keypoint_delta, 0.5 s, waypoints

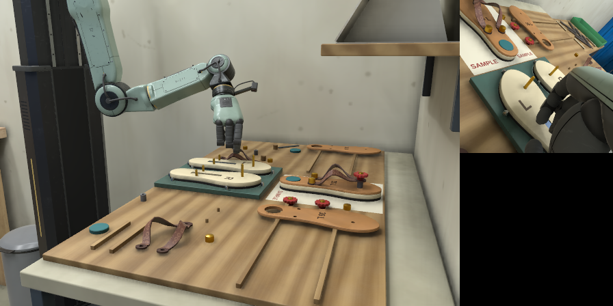R 12 283 1110, 5 100 -2, 7 -2 -100, 13, tips 22 34 129, 23 79 130, 8 53 90, -13 48 80. Base. Camera 343, 0 25 97, 100 0 0

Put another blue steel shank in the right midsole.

R540496554480500500521499506t500498500i500502500m500500499r500500500 B500500500
